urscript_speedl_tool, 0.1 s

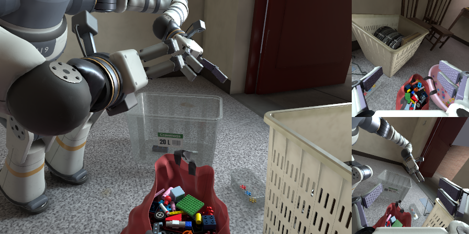R -57 97 446, 25 8 97, 91 -37 -20, 120. L 92 165 630, 55 46 -70, -64 -30 -70, 120. Camera 618, 0 40 92, 100 0 0

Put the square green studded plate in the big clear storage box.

speedl(in_tool([0.000, 0.000, 0.000, 0.00, 0.00, 0.00]), a=5) # right
rq_move(0) # right
speedl(in_tool([-0.131, 0.003, 0.028, 0.38, -0.54, 0.18]), a=5) # left
rq_move(0) # left
